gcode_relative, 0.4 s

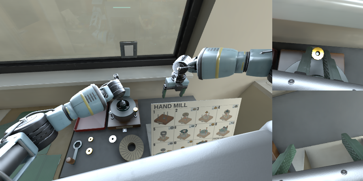R 486 -320 961, -2 -1 -100, -12 -99 1, 97. L 594 -30 923, 58 -15 -80, -25 -97 0, 23. Base. Head -12 45. Camera 108 -17 1434, 69 -15 -71, -21 -98 0

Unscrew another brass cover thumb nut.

T2 G91 G1 X-0.7 Y-2.2 Z0.2 A0.2 B0.0 C29.3 S33.0
